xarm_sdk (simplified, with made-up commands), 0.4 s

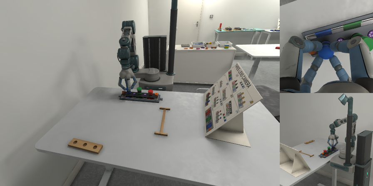R 329 -135 82, 0 0 -100, 87 49 0, 31, tips 0 -26 155, 25 0 155, 0 24 154, -25 0 155. Base. Camera 1165 189 568, -82 -23 -52, -23 97 -7
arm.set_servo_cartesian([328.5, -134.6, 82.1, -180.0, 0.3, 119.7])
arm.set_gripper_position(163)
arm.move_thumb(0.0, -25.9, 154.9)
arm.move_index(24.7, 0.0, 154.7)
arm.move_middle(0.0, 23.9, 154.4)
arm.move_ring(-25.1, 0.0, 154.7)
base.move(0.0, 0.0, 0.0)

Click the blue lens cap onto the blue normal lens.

arm.set_servo_cartesian([328.2, -134.4, 68.8, -180.0, 0.2, 119.7])
arm.set_gripper_position(83)
arm.move_thumb(0.0, -16.2, 151.5)
arm.move_index(9.0, 0.0, 147.6)
arm.move_middle(0.0, 9.9, 148.1)
arm.move_ring(-9.3, 0.0, 147.5)
